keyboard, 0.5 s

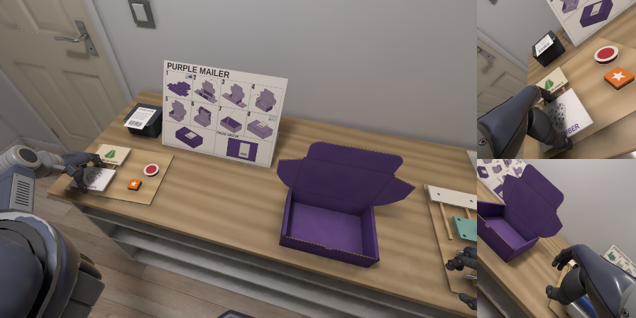R 447 519 114, 0 95 31, 1 -31 95, 39, tips 15 20 124, 24 74 126, 6 74 125, -10 41 67, -21 39 60. L -481 634 453, 0 100 0, -18 0 -98, 84, tips 15 2 125, 23 -98 127, 6 -94 125, -10 -40 59, -21 -40 53. Base. Head 16 50. Camera 657, 0 77 64, 100 0 0

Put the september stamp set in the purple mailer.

R> x1 L> r31 x15 middle 0 1 0 ring -1 -1 -1 little 0 -1 -1
